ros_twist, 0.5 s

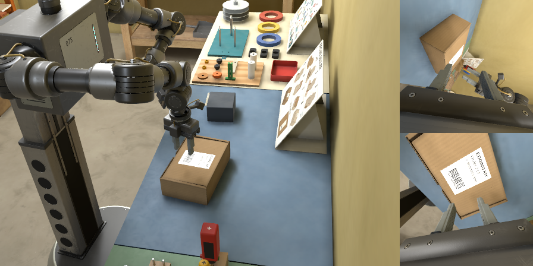R 469 -44 161, 0 0 -100, 97 -26 0, 46. L 379 167 160, 73 -63 -26, 34 1 94, 60. Base. Camera 939 -1105 1103, -29 74 -61, 95 32 -6

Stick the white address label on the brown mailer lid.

right_twist: {linear: {x: -0.019, y: -0.200, z: 0.071}, angular: {x: 0.00, y: -0.01, z: 0.00}}
right_gripper: {position: 0.060}
left_twist: {linear: {x: 0.000, y: 0.000, z: 0.000}, angular: {x: 0.00, y: 0.00, z: 0.00}}
left_gripper: {position: 0.060}
cmd_vel: {linear: {x: 0.000, y: 0.000}, angular: {z: 0.000}}
